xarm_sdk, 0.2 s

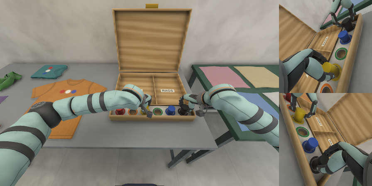R 499 -232 64, 0 0 -100, 91 42 0, 30, tips 13 16 105, 18 58 105, 4 60 105. L 500 -35 64, 2 -2 -100, -86 51 -3, 30, tips 12 -15 104, 17 -57 105, 3 -58 105. Base. Head 0 35. Camera 184 -1 506, 69 0 -73, 0 -100 0
right.set_servo_cartesian([498.8, -232.4, 64.2, -179.9, -0.3, 114.6])
right.set_gripper_position(321)
right.move_thumb(12.6, 16.1, 104.5)
right.move_index(17.6, 58.4, 105.5)
right.move_middle(3.8, 59.9, 104.9)
left.set_servo_cartesian([500.3, -34.8, 64.4, -178.2, -0.6, -120.5])
left.set_gripper_position(315)
left.move_thumb(12.3, -14.6, 104.5)
left.move_index(17.2, -56.6, 105.0)
left.move_middle(3.1, -57.6, 104.9)
base.move(0.0, 0.0, 0.0)
head.move(0.0, 35.1)

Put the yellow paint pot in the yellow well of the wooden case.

right.set_servo_cartesian([498.8, -232.2, 60.4, -179.9, -0.2, 114.7])
right.set_gripper_position(163)
right.move_thumb(13.7, 33.0, 100.5)
right.move_index(17.1, 48.4, 102.5)
right.move_middle(4.1, 54.7, 103.2)
left.set_servo_cartesian([500.4, -34.7, 60.8, -178.2, -0.6, -120.6])
left.set_gripper_position(156)
left.move_thumb(12.7, -36.8, 99.5)
left.move_index(16.7, -44.9, 101.4)
left.move_middle(3.7, -48.1, 101.4)
head.move(0.2, 35.1)
